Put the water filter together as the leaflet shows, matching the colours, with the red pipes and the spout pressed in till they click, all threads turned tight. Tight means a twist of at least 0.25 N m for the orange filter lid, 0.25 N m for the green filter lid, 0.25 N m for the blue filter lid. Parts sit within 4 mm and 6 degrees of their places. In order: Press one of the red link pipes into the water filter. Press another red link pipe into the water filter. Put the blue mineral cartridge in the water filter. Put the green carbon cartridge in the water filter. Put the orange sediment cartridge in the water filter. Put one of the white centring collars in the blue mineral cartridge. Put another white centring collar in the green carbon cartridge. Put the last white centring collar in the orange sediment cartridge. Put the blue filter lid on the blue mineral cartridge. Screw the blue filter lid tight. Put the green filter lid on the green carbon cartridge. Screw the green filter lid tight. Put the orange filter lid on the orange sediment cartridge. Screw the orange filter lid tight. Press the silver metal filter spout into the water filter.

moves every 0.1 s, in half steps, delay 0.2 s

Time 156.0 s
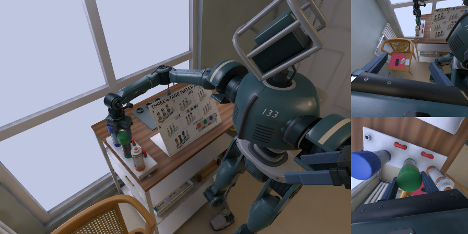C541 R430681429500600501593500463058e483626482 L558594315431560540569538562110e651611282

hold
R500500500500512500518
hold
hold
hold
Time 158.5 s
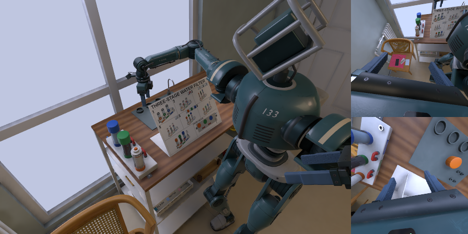C541 R455669488499600499504501600076e523609517 L558594315431560540569538562110e651610282

R540554598500398500500e543494509
R539556596500400500500
R537558593501400502500
R539562593501398502500
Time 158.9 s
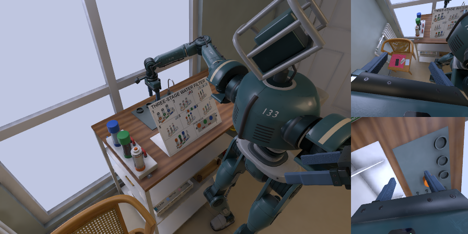C541 R464680509500600499437501578076e535605519 L558594315431560540569538562110e651610282

R538564592500400500500e515510502
R536566584500404500500e504520502
R530564575500414500500e498522501
R523552556501444502500e494520501
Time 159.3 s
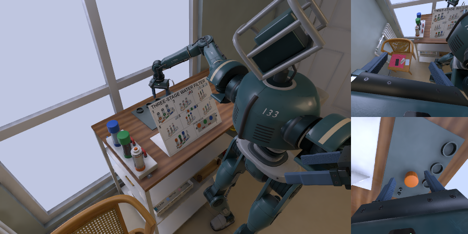C541 R472693529501600499402501517076e539606520 L558594315431560540569538562110e651610282

R516538537503472501500
R508522521
R501506506
R500500500500500500500
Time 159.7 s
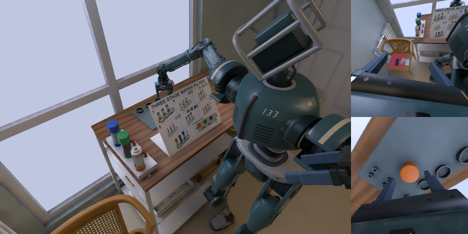C541 R477703540501600500402501482076e539610520 L558594315431560540569538562110e651611282

hold
hold
R500522500
R499544498
R497550499
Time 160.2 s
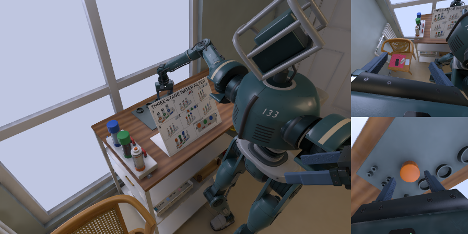C541 R477704540501600500402501482076e538610520 L558594315431560540569538562110e651611282

R497542499
R500524500
R500508500
hold
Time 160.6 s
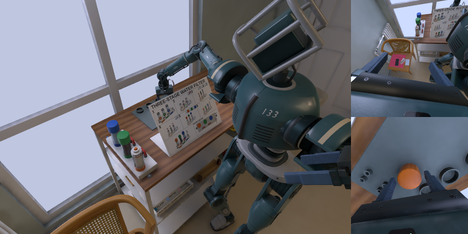C541 R476713540501600500402501482076e533613519 L558594315431560540569538562110e651611282

R500500500500500500479
hold
hold
hold
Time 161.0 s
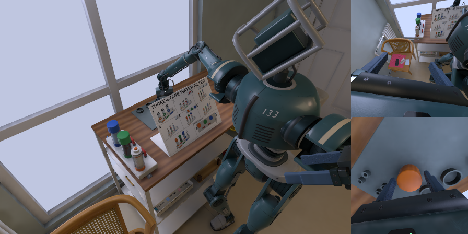C541 R476714540501600500402501482071e532613519 L558594315431560540569538562110e651611282

hold
hold
R500500500500500500496
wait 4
R500492500
R500482500
R501468502
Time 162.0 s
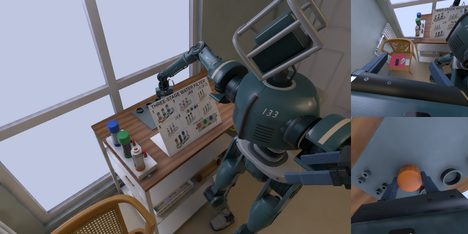C541 R476714540501600500402501482058e532613519 L558594315431560540569538562110e651611282

R496460498
R467458478499494498500
R436458458499486498500e471504495
R418454433500470500500e467506492
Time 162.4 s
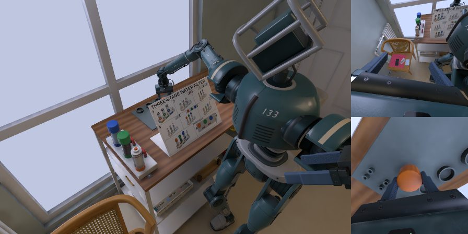C541 R476707539501600500402501482058e535611520 L558594315431560540569538562110e651611282

R420448418500454500500e469506491
R430444407498446501500
R438444404498444501500
R443446401500444500500
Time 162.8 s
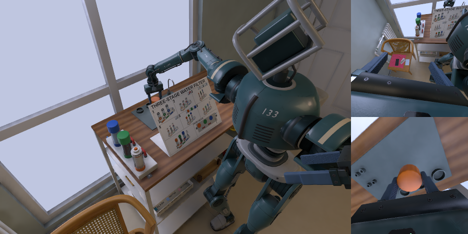C541 R460697525501600500410501457058e529612518 L558594315431560540569538562110e651610282

R448448398500444500500
R454450397500444500500
R459452396500444500500
R464456397500444500500
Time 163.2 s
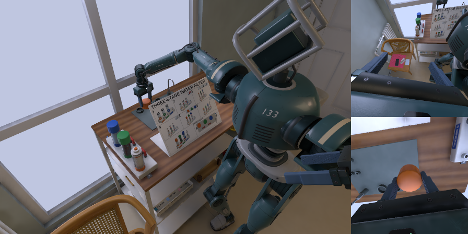C541 R448686504501600500434501425058e521613516 L558594315431560540569538562110e651611282

R468456395500444500500
R474458394500444500500
R478462393500444500500
R483466393499446498500
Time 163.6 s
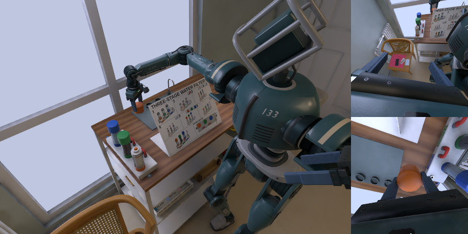C541 R441676481501600501470501405058e511614511 L558594315431560540569538562110e651611282

R484468392499446498500
R491470390498444501500e446496456
R495474390498444501500e449492452 Le499498503
R501478388500444500500
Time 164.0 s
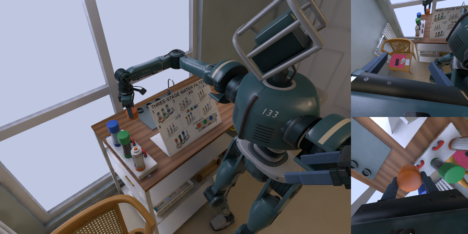C541 R437669458501600501510501401058e499616503 L558594315431560540569538562110e651611282

R506482388500444500500
R512488384500444500500
R520496384500446500500
R531506387500448500500
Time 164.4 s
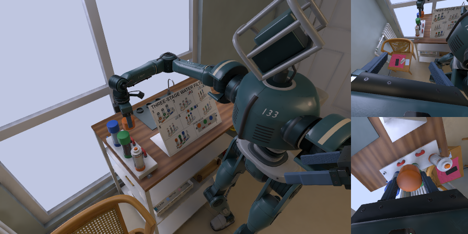C541 R437664435500600501549501413058e488615492 L558594315431560540569538562110e651610282

R538516394498456501500
R538524425497474499500
R533526451e488502477
R518518479
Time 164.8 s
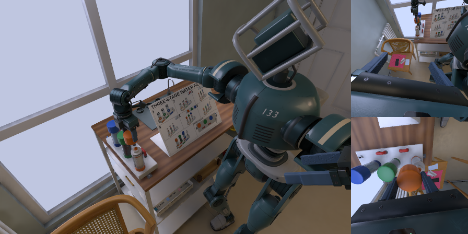C541 R444666412500600501576501435058e480616479 L558594315431560540569538562110e651610282

R507506493
hold
hold
R498512501
R498524501501500502500
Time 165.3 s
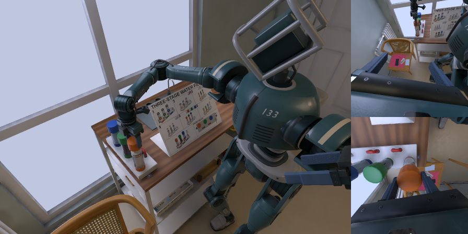C541 R448669408500600500577500436058e478616476 L558594315431560540569538562110e651610282

R498530501
R500526500
R500522500
R500520500
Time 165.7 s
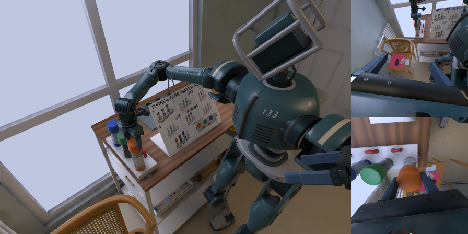C541 R448673408500600501577501436058e478617476 L558594315431560540569538562110e651610282

R500516500
R500514500
R500508500
hold
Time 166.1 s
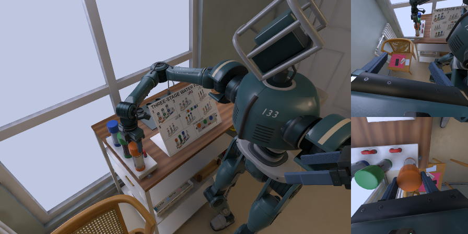C541 R448678408500600501577501436058e478619476 L558594315431560540569538562110e651610282

hold
R498502501500548500500
R498500501500598500500
R498500501502620499500
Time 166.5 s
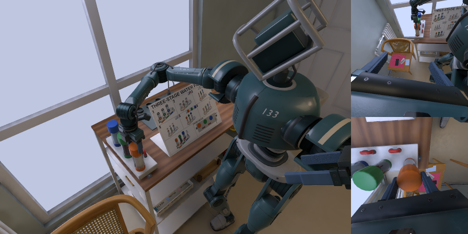C541 R448678408500600501577500436058e478619476 L558594315431560540569538562110e651610282

R498500501502622499500
R498500501500622500500
R498500501500620500500e500498500
R498500501500622500500
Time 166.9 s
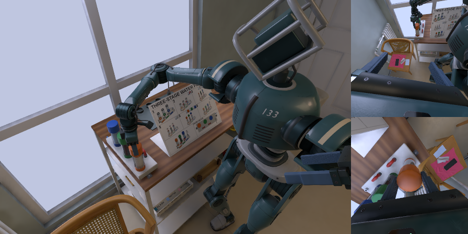C541 R448678408501600501511500401058e478620476 L558594315431560540569538562110e651610282

R498500501500622500500
R498500501502620499500
R498500501502620499500
R498500501500620500500e500500500
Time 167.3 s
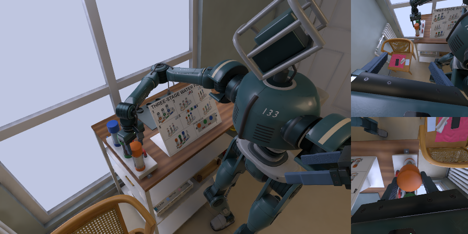C541 R448679408501600500430500428058e479620477 L558594315431560540569538562110e652610282

R498500501502622499500
R500500500502622499500
R500500500500622500500
R500500500499622498500e499498498
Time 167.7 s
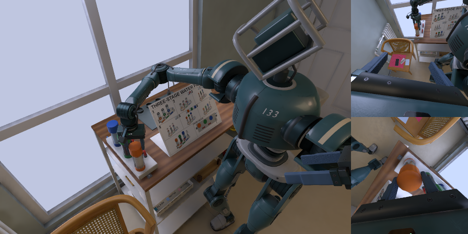C541 R448679408500600499400500507058e479621477 L558594315431560540569538562110e652610282

R500500500499620498500
R500500500499620498500
R500500500499622498500
R500500500499622498500
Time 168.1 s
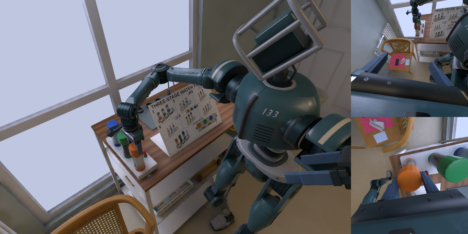C541 R448679408499600499441500581058e479621477 L558594315431560540569538562110e651610282

R500500500499620498500
R500500500499620498500e499498498
R500500500498622501500
R500500500498620501500
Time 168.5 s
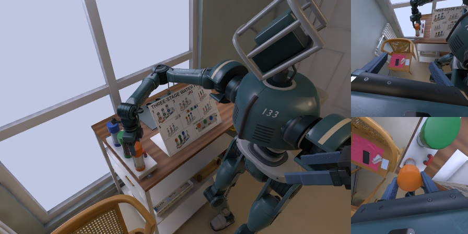C541 R448679408499600500524500597058e479622477 L558594315431560540569538562110e651610282

R500500500498622501500
R498500501498620501500
R498502501498612501500
R500500500498572501500
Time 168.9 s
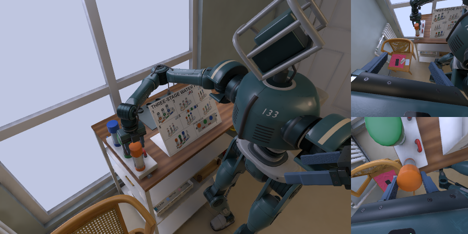C541 R448679408499600501590500543058e479622476 L558594315431560540569538562110e651610282

R500500500500528500500
hold
hold
R500500500500500500511
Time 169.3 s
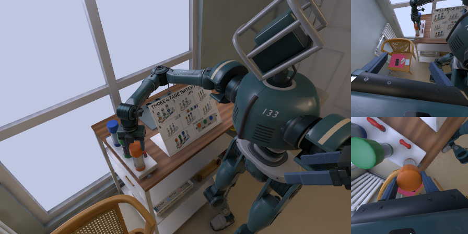C541 R448679408500600501600500491058e479623476 L558594315431560540569538562110e651610282

hold
hold
hold
R500500500500492500500
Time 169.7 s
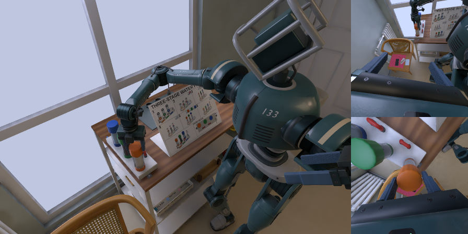C541 R448679408500600501600500490068e479623476 L558594315431560540569538562110e651610282

R500500500500454500500e500490504
R498500501498414501500
R498500501498394501500
R501500502500388500500
